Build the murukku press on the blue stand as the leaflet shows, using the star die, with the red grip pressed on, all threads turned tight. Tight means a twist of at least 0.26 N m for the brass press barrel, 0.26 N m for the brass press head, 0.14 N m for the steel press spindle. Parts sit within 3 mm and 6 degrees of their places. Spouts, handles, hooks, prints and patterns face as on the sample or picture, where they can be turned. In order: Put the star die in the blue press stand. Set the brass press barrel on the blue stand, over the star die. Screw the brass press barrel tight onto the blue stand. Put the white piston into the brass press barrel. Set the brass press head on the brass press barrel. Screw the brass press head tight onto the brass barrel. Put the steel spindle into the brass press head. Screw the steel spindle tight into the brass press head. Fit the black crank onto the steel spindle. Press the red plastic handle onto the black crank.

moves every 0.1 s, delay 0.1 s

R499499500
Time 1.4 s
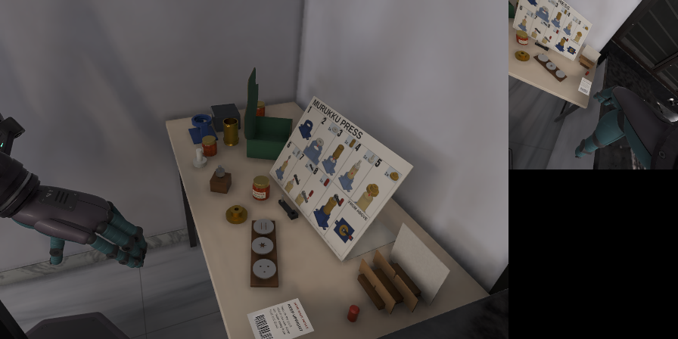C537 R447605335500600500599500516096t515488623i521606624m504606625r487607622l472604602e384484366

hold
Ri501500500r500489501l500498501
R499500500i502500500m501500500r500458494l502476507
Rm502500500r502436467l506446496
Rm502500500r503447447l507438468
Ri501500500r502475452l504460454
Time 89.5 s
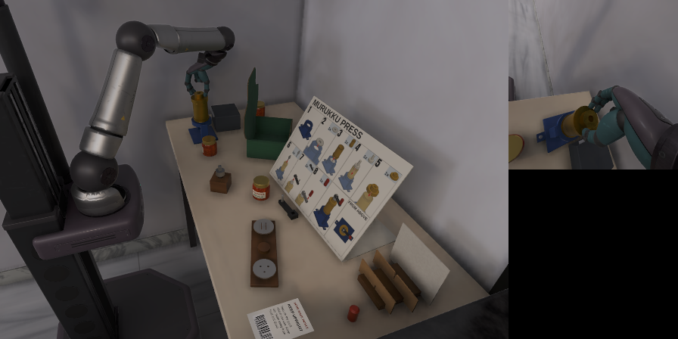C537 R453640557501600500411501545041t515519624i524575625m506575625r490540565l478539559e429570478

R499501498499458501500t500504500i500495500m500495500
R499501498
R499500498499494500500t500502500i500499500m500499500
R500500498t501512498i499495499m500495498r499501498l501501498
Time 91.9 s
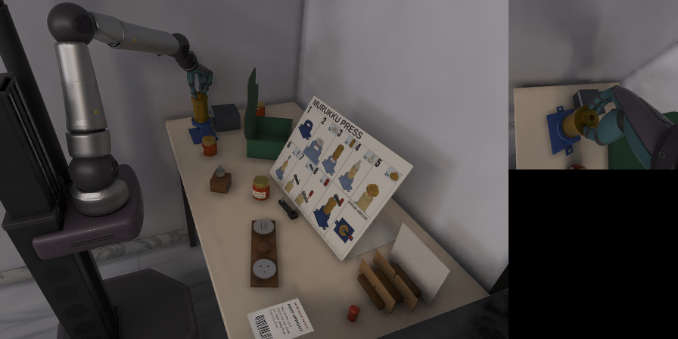C537 R453640557500600500544500590032t514523624i523571626m506570626r490542557l478541551e399557462

R499498500501447500500m501505499r500499504l501498505e537506508
R500498500501441500500i500501500m501502500
R499498500501435500500r500499506l501499503
R500498500501431501500l500500502
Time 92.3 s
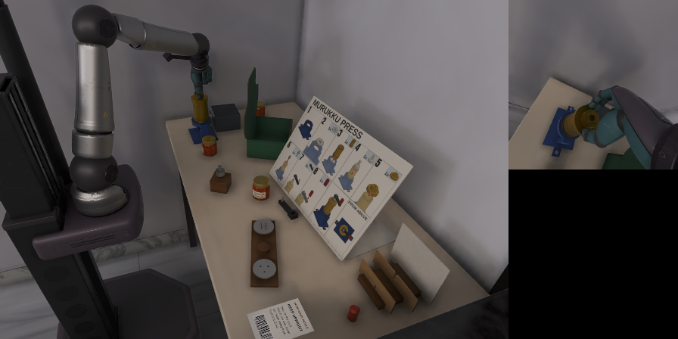C537 R453640557501600499478501597044t515518624i524577626m506576625r490540561l478539556e411558463

R500499499501428501500r500500504
R500500499500427502500t500502500i500497500m500497500r500500502l500500503e544541546
R500500498500427501500t500505500i500495500m500494500
R500500498499428501500i500495500l501500502
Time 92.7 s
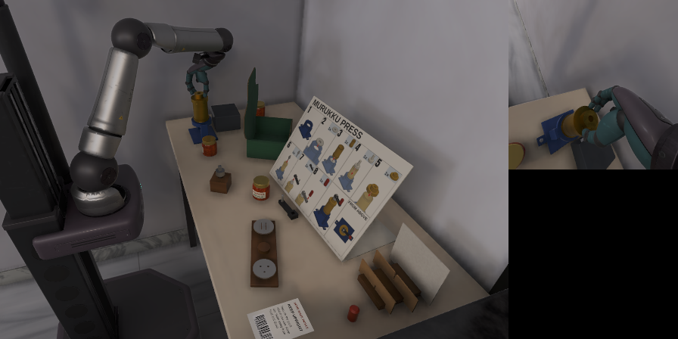C537 R453640557501600500411500546041t515518624i524574626m507575626r490540566l478539558e427568476

R500500498499444501500t500504500i500494500m500494500
R500501498499468500500t500504500
R499501498499505500500i500498499m500498499
R499501498499538500500t501513497i499494498m500494497r500501498l500500498e487474478
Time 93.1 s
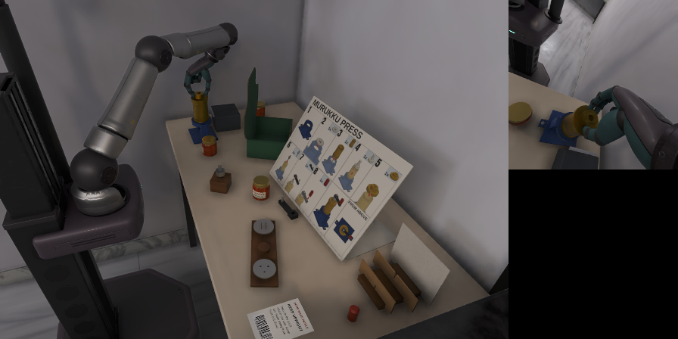C537 R453640557500600500401500489032t515522624i524569626m506569626r490540566l479539560e435582489

R499500498500561500500t502522494i499490497m499490496r500500497
R499500498500570500500t504524493i499489497m499489496l501500497
R499499498500573500500t504525493i499487497m499488496r500500497
R499499498500574500500m500488496r500500497l501501498e454463458
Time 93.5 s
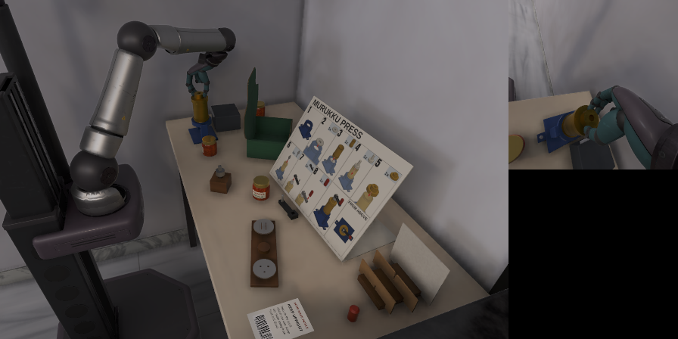C537 R454640557500600500416500554028t513524624i524568625m506568625r490540563l479539557e429571478

R499500498500572500500t505524493l500500498
R499500498501569500500t505523493i498489497m500489496r500500497l500500498
R499500498501563499500t505519495i498491498m500491498l500500498
R498499498501557499500t505516496i498492498m500492498r500501497l500501498
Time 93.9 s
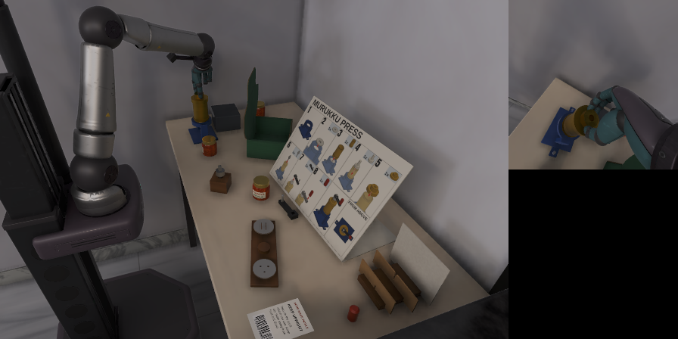C537 R454641557499600499486501599028t513525624i524568625m506567625r490540560l479540555e414559465

R498500498500553499500t504515496i499492498m500493498l500501498e458496496
R498500499501543499500t502508498i499495499m500496498r500500499l500500499
R498499499501527499500t499501500i500499500m500499500r500499501l500499501
R498499499500505500500t499498500i500502500m500502500
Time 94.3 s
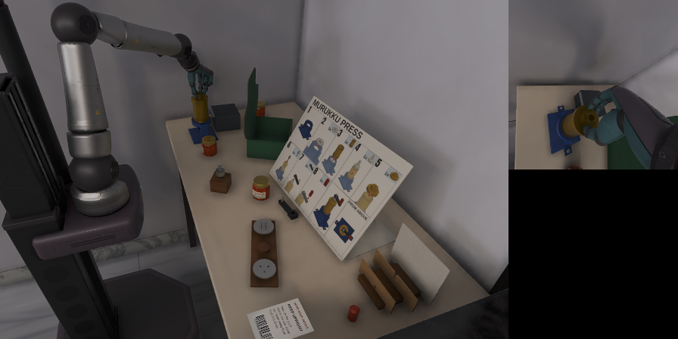C537 R454641557500600500543500590029t514524624i524569625m506568625r491540558l479540553e400557462

R499499499500482500500t500496500i500504500m500503500
R499498499500464500500t501494500i500506500m500507500r500500502l500500502
R500498499500453500500t501495500i500506500m500507500r500500503l501499502e536503503
R500497500501445500500t501497500i500503500r500500503l501499503
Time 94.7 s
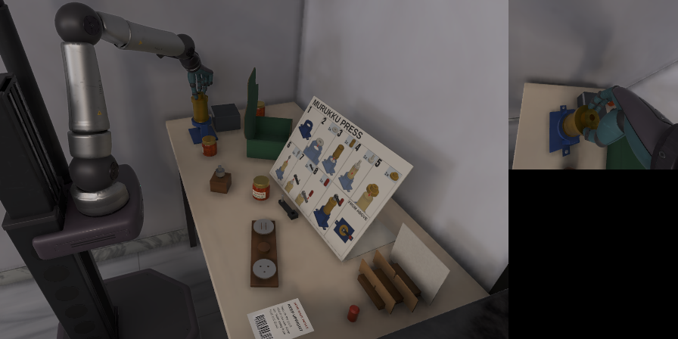C537 R453640557500600499523501597039t514519624i524574625m506574625r491540560l478539555e403557461

R500498500501439500500m500501500
R500498500501433501500t501500500r500500502l500500502
R500499499501429501500r500500502l500500502e546529538
R500500499501427501500
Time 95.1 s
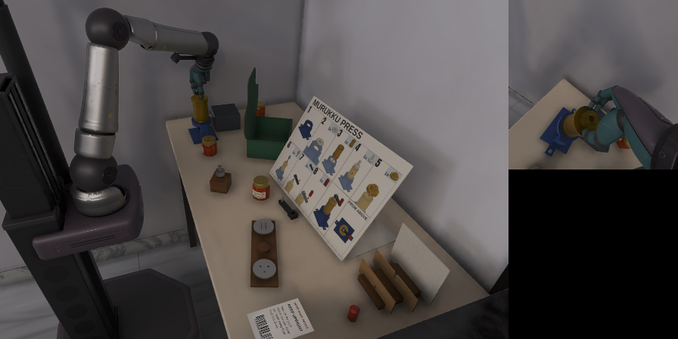C537 R453640557501600499451501587043t515518624i524576625m506576625r491539563l479539557e417560466

R500500498500427501500t500505500i500495500m500495500r499501503l500501502
R500500498499427500500
R500500497499433500500i500495500m500495500
R500501498499453500500t500504500i500495500m500495500
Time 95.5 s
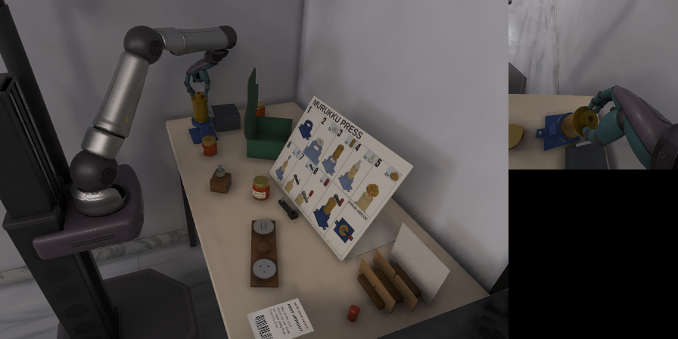C537 R453640557500600501402500517035t515521624i524572625m506572625r490540566l479539560e432574481

R500501498499476500500
R499501498499492500500m500498499
Rt501511498i499494499m500495498r500500497l500500498
Rt501519495i498491497m500492496
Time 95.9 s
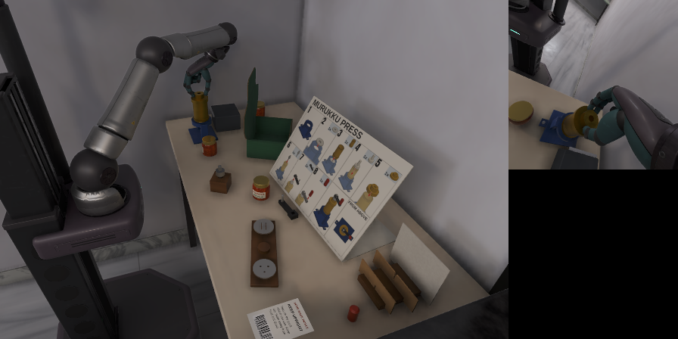C537 R453640557500600500401500487031t515523624i524569626m506569625r490540566l479539560e436583489

Rt501521494i498491497m500491497r500500497l501500497
Rt501522494i498489497m499489497r500500497
Rt501522494l501501498
Rt502523493i499488497m499488496r500500497l501500498
R499500499500515500500t502524493m500488496r500500497l500500498e494490493
